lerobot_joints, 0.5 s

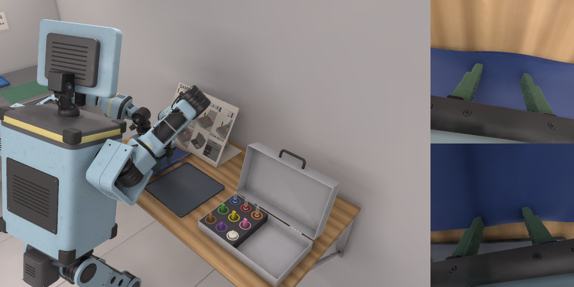R joints 137 19 -141 113 -73 36 173, 426 -109 27, 2 13 -99, 99 -15 0, 60. L joints 112 13 -109 91 -83 66 142, 457 0 25, -5 -11 -99, 92 -40 0, 60. Torso joints 462. Base. Camera -615 -921 1022, 74 38 -56, 46 -89 0
{"right_j1.pos": 137.2, "right_j2.pos": 18.5, "right_j3.pos": -141.3, "right_j4.pos": 112.5, "right_j5.pos": -73.2, "right_j6.pos": 36.1, "right_j7.pos": 172.5, "right_grip.pos": 55, "left_j1.pos": 112.2, "left_j2.pos": 13.3, "left_j3.pos": -108.8, "left_j4.pos": 91.3, "left_j5.pos": -82.8, "left_j6.pos": 66.3, "left_j7.pos": 141.9, "left_grip.pos": 54, "t1.pos": 462.0, "forward.pos": 0.0, "left.pos": 0.0, "turn_left.pos": 0.0}

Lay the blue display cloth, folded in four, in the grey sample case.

{"right_j1.pos": 137.1, "right_j2.pos": 17.4, "right_j3.pos": -142.8, "right_j4.pos": 112.2, "right_j5.pos": -73.1, "right_j6.pos": 34.3, "right_j7.pos": 172.7, "right_grip.pos": 55, "left_j1.pos": 111.6, "left_j2.pos": 13.1, "left_j3.pos": -109.2, "left_j4.pos": 91.0, "left_j5.pos": -83.4, "left_j6.pos": 65.8, "left_j7.pos": 141.9, "left_grip.pos": 54, "t1.pos": 462.2, "forward.pos": 0.0, "left.pos": 0.0, "turn_left.pos": 0.0}
